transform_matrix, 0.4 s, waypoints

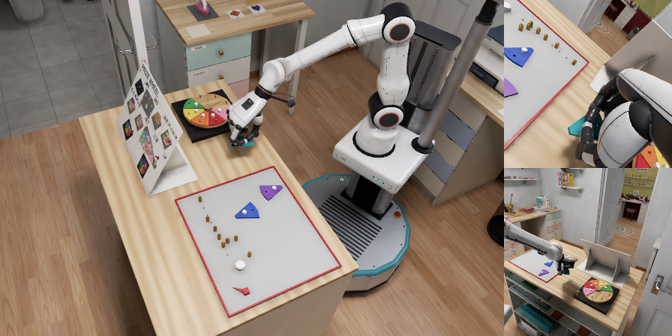R 473 -336 91, 4 0 -100, 97 -25 4, 0, tips 24 50 154, 27 80 156, 9 63 89, -15 60 80, -31 60 72. Base. Camera 1360 394 1267, -52 -40 -75, -65 75 5
matrix: 0.250 0.968 0.040 0.473 0.968 -0.250 0.001 -0.336 0.011 0.038 -0.999 0.091; gripper: 0.000; thumb: 0.024 0.050 0.154; index: 0.027 0.080 0.156; middle: 0.009 0.063 0.089; ring: -0.015 0.060 0.080; little: -0.031 0.060 0.072
base: 0.000 0.000 0.000

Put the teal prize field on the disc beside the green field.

matrix: 0.566 0.824 0.029 0.427 0.825 -0.565 -0.028 -0.485 -0.006 0.039 -0.999 0.090; thumb: 0.025 0.059 0.150; index: 0.028 0.070 0.151; ring: -0.015 0.061 0.080; little: -0.031 0.059 0.073
